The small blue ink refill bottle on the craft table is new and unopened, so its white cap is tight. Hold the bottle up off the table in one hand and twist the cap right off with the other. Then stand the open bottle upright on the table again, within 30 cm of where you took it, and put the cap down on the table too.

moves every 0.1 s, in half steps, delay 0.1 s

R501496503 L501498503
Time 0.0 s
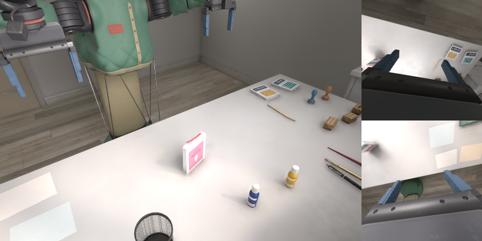C536 R428562366500600500417500444110e309527406 L537562476500600500583500556110e601525583

R506496501 L501498498500504500500
R516496500499498497500 L501502491500508500500
R533498496497494493500 L503508476500518500500
R553502490494490491500 L506512459500528500500
R575510484493486489500 L508518440500536500500
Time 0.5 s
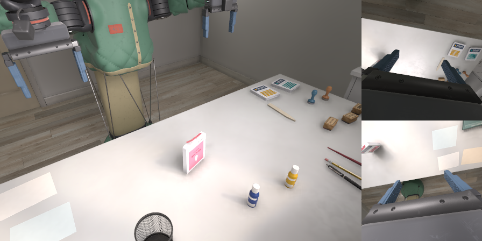C536 R435562364504600498420502440110e313526404 L537564470500600501589500545110e601526578

R593516481493484484500e566502472 L511526425498538499500
R601524479491484480500e568506473 L511528416497540501500
R606532480491482480500e570512472 L512530411500540500500e487516417
R604538483490482482500 L511528413500540500500e484514418
R605542481490482482484 L511528408498540499474
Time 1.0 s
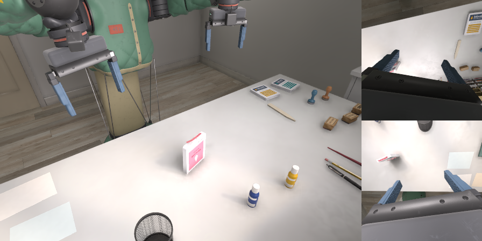C536 R461570358519598493431509428110e329528398 L540572448500600501599500511110e598529559

R602546482491482480500 L513530409498540499500
R600546481491482480468 L512530411498538499460
R602546482491482480500e576534478 L510530410498540499460
R602544482491484480477e580532480 L513528409498540499460e471520417
R600544481490484482500 L512528411497540501471e469520420
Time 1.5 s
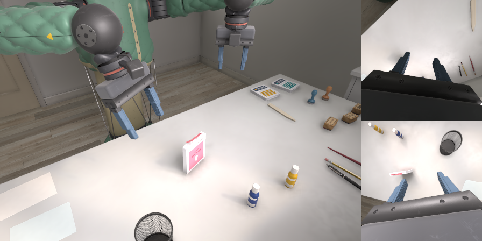C536 R488583352536593490445513418062e345535392 L543581423500600501597500474039e592534539

R601544484490482482500 L512526411497540501500e465526418
R601546484491482480500 L512530411498538499500e460528415
R599548483489482479500 L513528409498540499500e455526412
R595554482487480478500 L513528409498540499500e454526418
R592556483488478477500 L512528411498538499500e449528418
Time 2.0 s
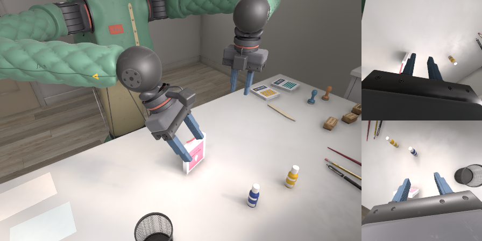C536 R514597347553584490462513408062e363546389 L546589398500600501581501441031e583539519

R585560486488476474500 L512528411498538499500e442528414
R579566489486476473500 L513528409498540499500e435530410
R562566491486476473500 L513528409498540499500e428528410
R549568497486474473500 L513528409498540499500
R530564497488476474500 L511524416498540499500
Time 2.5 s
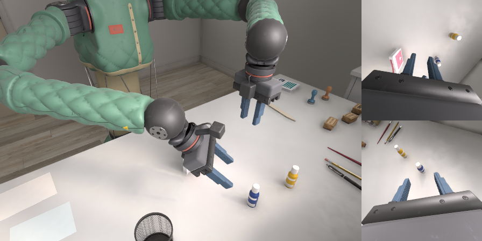C536 R532613343570571495484509402062e373561389 L549597376500600501557501418031e571543503

R518558501488478477500 L510522422498540499500
R509548505489482479500e516586517 L509520435498538499500
R503540507491484483500e518574516 L507516446498538499500
R501526505494488487500 L508508463497530498500
R501516505495492492500 L505504480498520499500
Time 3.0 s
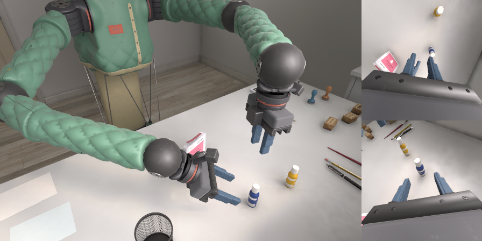C536 R536628343583556504504501400062e374585392 L551604356500600501523501403031e551548484

L504500493498512499500
R501498503
R501496503
L499496502
hold
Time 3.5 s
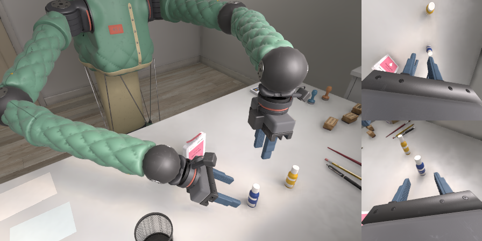C536 R536629343583555505506500400062e374587393 L552604354500600500518500402031e549548483

hold
R501496503
hold
R501492505 L500496504
R500492507
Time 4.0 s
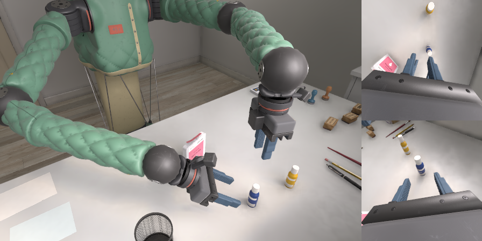C536 R536629344583555505506500400062e374587393 L552604354500600500518500402031e549548483

hold
hold
R512502503 L500496504499504502500
R527510505 L500498504499510502500
R547522507 L501498505500520500500
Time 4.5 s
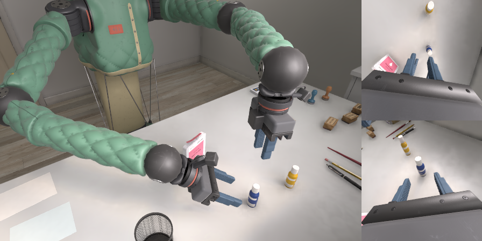C536 R538630344583555505506500400062e376587393 L552604354500600500515500401031e549549483

R560530508 L500498504500530500500
R558530509 L500496504500542500500
R545524506498500499460e573526518 L500496504500552500500e468508476
R530514504498500499460 L498496503500562500500
R519506504500500500460 L498494503500568500500
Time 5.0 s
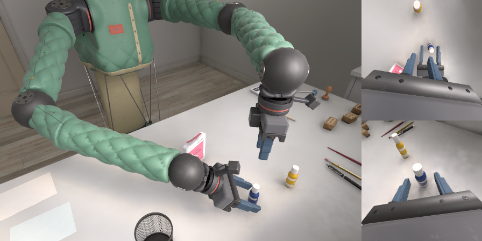C536 R551638345584555505506500400043e390592396 L552604354500600500474500403031e548548482

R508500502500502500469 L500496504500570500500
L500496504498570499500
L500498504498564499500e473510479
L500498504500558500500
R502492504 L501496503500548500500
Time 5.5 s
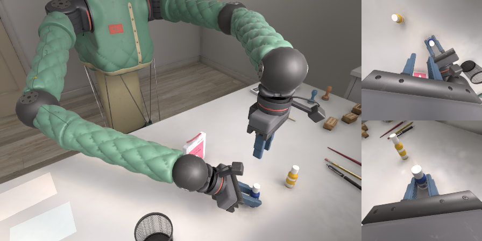C536 R552638345584554504505500400024e391592396 L552604354500600500424500435031e549548483

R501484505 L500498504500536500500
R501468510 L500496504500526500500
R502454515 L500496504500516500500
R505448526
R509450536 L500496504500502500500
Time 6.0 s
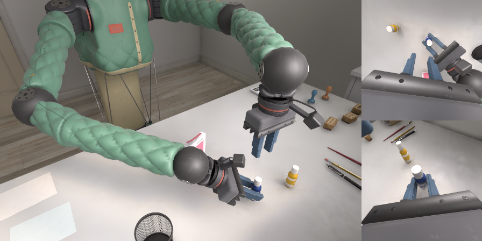C536 R553631348584554504505500400025e390587395 L551604354500600500412500453031e548549482

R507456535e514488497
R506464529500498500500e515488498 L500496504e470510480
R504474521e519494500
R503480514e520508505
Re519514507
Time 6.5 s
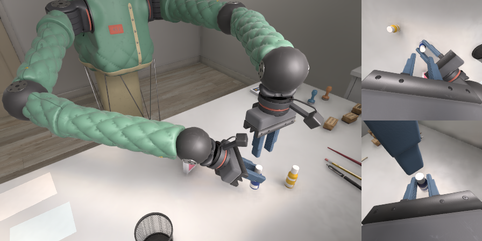C536 R555623354584554505506500400025e388582393 L552604354500600500412500453031e548549482

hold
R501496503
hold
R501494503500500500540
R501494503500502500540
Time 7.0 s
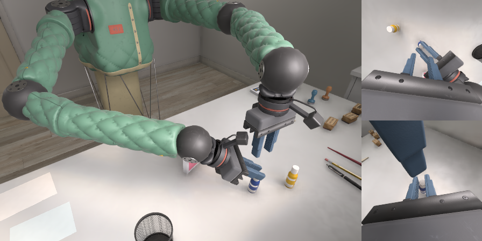C536 R555623354584554505506500400017e389582393 L552604354500600500412500453031e548549482

R500496504500502500540
R500496504500500500540
R501496503500500500520
R501496503
hold
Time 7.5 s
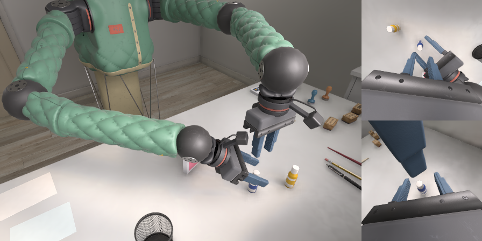C536 R555623354584554505505501400062e389582393 L552604354500600500412500453031e548549482

hold
hold
hold
R498496503
hold
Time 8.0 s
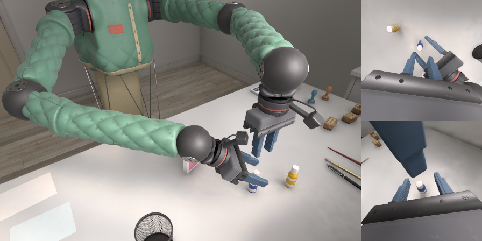C536 R555623354584554505505500400062e388582393 L552604354500600500412500453031e548549482

hold
hold
R493506503497494501500
R485518505497488501500
R479538508500486500500
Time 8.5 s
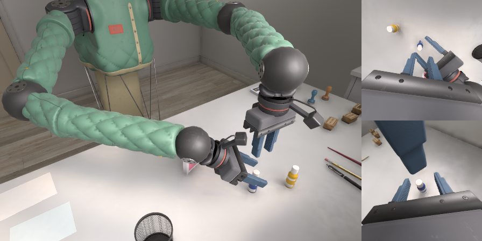C536 R553625354583555508510499400062e388584393 L552604354500600500412500453031e548549482

R479552511500484500500
R493552512500484500500
R512538512500488500500
R521524512500494500500
R518516509500498500460e546518514
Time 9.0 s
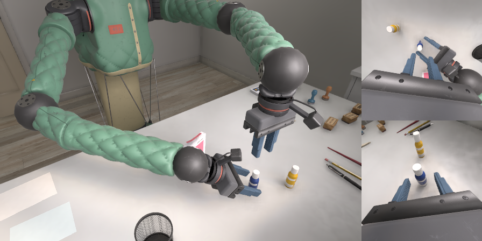C536 R553637356582554518521500402062e391595397 L552604354500600500412500453031e548549482

R515506507500500500460
R510500503500500500460
R503498502500500500462
hold
hold
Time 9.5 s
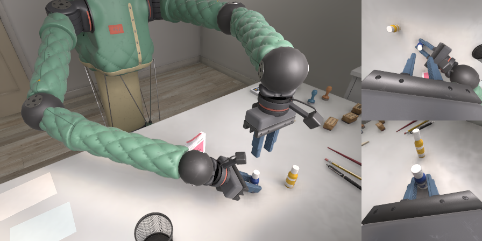C536 R555639357582554518521500402024e393595397 L551604354500600500412500453031e548549482

L500498504
R500488504
R501478503
R500458500
R498444496
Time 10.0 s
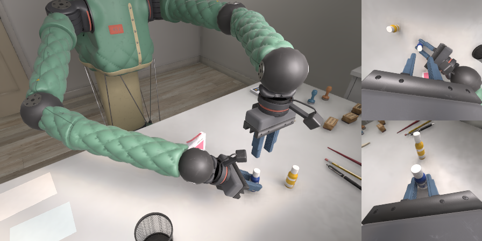C536 R555636357582554518521500402024e393594397 L552604354500600500412500453031e548549482

R498438492e518476497
R500444493
R500458496
R501472498
R500486500
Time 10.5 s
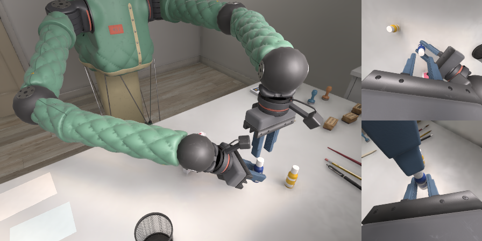C536 R555623354582554518521500402024e392587395 L552604354500600500412500453031e548549482

hold
hold
hold
L501508503
L502520504
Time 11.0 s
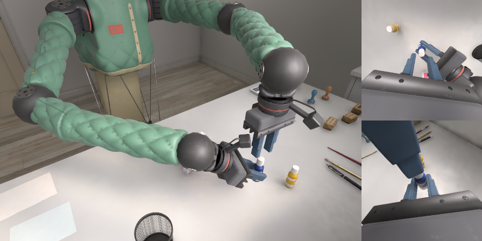C536 R555623354582554518521500402024e392587395 L552605354500600500412500453031e548549482

L502532504
L503532502
L501526503
L500514504
hold
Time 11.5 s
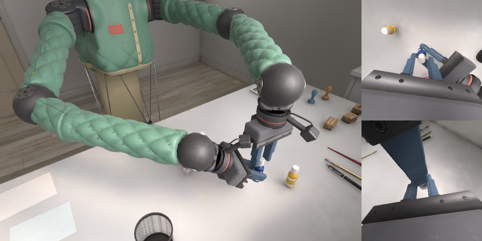C536 R555623354582554518521500402024e392587395 L552613354500600500412500453031e548554482

L500498504
L500498504500500500469
L500498504
hold
hold
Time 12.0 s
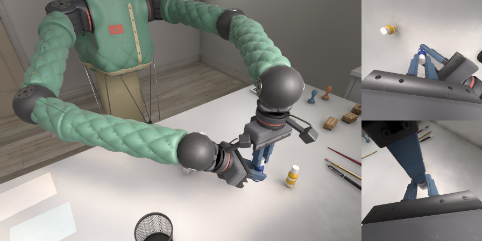C536 R555623354582554518521500402024e392587395 L552613354500600501412501453016e548554482

hold
hold
hold
hold
L500494507
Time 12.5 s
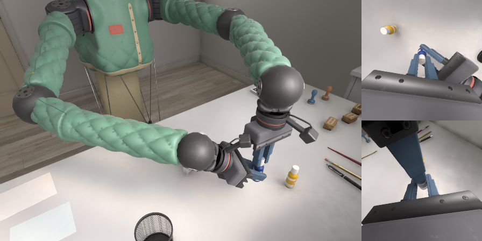C536 R555623354582554518521500402024e392587395 L552613354500600500412500453016e548554482

L500492507
hold
hold
L499494506500498500500
L499494506500488500500
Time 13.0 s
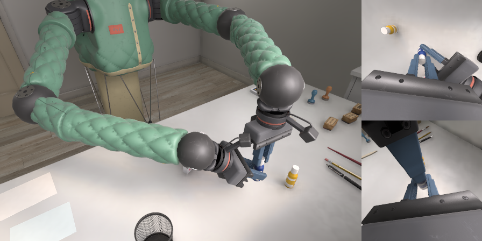C536 R555623355582554518521500402024e392587395 L552613354500600500412500453016e548554482

L501494505500474500500e470506477
L501494505500450500500
L500494504500426500500
L500494504500404500500e469512479
L500494504500392500500
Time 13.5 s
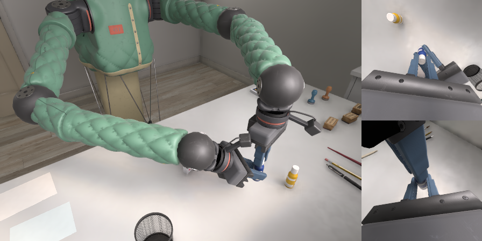C536 R555623355582554518522500402024e392587395 L552613354500600500446500416016e549553482

L501494505500386500500
L500494507500386500500e471512478
L500494507500386500500
R498498499 L501494505500386500500e470508477
L500496504500386500500
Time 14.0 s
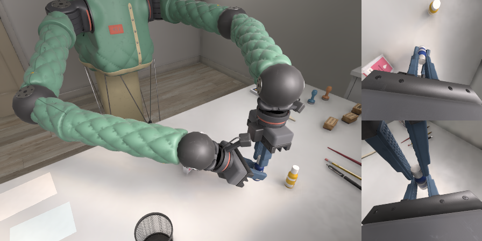C536 R555623355582554518522500402024e392587395 L552613354500600499545500411016e549553483

L501494505500386500500
L500494507502386501500e470512477
R497500501 L500496507502388501500
L499494506501388498500e468510476
L500494507500388500500
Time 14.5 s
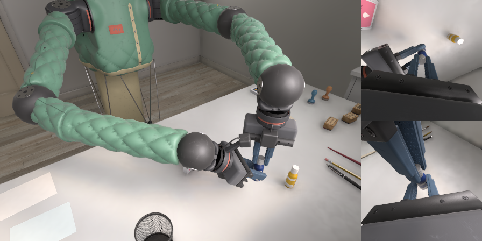C536 R555623355582554518522500402024e392587395 L552613354500600500600500491016e549553483

L501494505500384500500e470510477
L501496505502386501500
L501494505502386501500e466510475
L500494507500386500500
R500498500 L500494507500386500500
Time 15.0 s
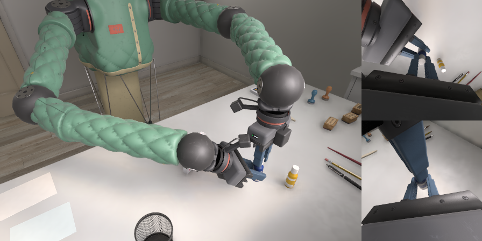C536 R555623355582554518522500402024e392587395 L552613354500600500567501574016e549552483

L499494506502386501500e468510476
R498500499 L499496506502386501500
R498500499 L499494506500384500500
R500504500e524512507 L499494506500388500500e468510476
R500504500e524516507 L501494505502390501500
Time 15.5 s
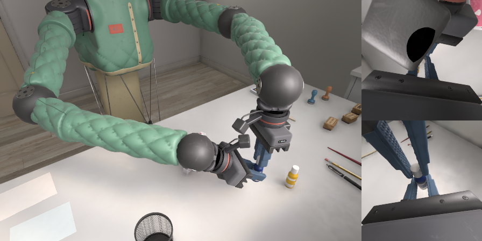C536 R554624355582554518522500402024e392587395 L552613354500600499471501596016e549552483

R500504500 L500490504502410501500
L500492504500434500500
R499496502 L500496504500464500500
hold
hold
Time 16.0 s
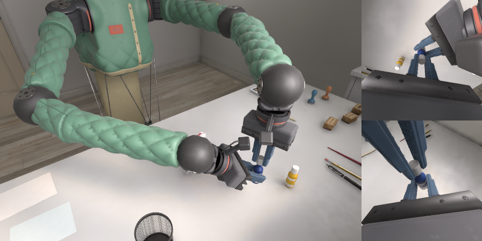C536 R554625354582554518521500402024e392588395 L552613354500600500421500562016e549552482

R499498502 L500490504
R501502503 L500484507
R500518504 L501476510
R500532507 L501472517
R503540514 L502482536e515500514
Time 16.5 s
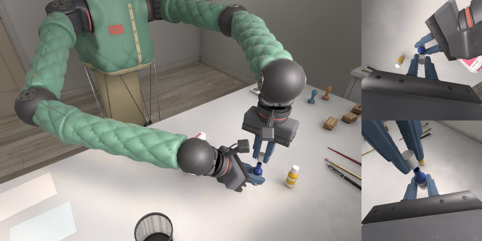C536 R554629355582554518521500402024e393590396 L552609355500600500421500562016e550550484

R503540518 L507496558e540502534
R501536514 L508510575
R500532507 L508522584
R499516502 L507534589
R498510503 L508546587
